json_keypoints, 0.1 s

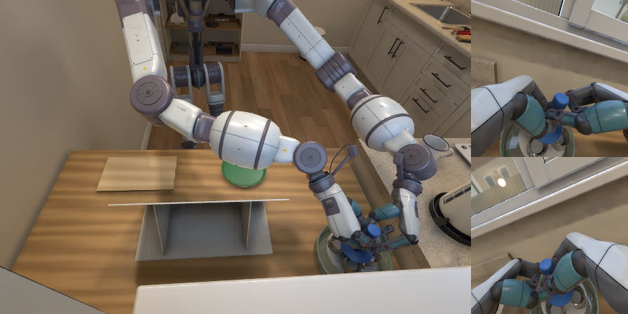R 934 258 193, 39 69 -61, 87 -49 0, 0, tips 22 44 152, 25 66 154, 9 56 79. L 936 266 163, 2 -73 -68, -100 -2 -1, 2, tips 22 -40 153, 25 -70 155, 9 -56 78. Base. Camera 1060 -165 761, -61 23 -76, 28 96 6
{"right": {"points": [887.8, 174.4, 266.2, 925.5, 262.6, 193.3, 942.9, 252.8, 193.3], "thumb": [22.0, 44.2, 152.5], "index": [25.4, 66.4, 154.1], "middle": [8.9, 55.8, 78.5]}, "left": {"points": [933.3, 353.4, 245.1, 924.8, 265.5, 163.0, 947.2, 266.1, 163.2], "thumb": [21.7, -40.1, 152.8], "index": [24.9, -70.3, 154.6], "middle": [8.8, -55.8, 78.2]}, "base": [0.0, 0.0, 0.000]}

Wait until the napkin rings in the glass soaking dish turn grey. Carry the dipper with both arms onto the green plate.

{"right": {"points": [887.3, 173.7, 267.2, 925.1, 261.8, 194.3, 942.6, 252.1, 194.3], "thumb": [24.5, 60.1, 147.5], "index": [27.8, 52.2, 149.1], "middle": [8.9, 55.9, 78.5]}, "left": {"points": [932.9, 353.6, 245.2, 925.6, 265.8, 163.1, 945.6, 266.3, 163.2], "thumb": [22.7, -47.1, 151.8], "index": [25.9, -63.3, 152.6], "middle": [8.8, -55.8, 78.1]}}
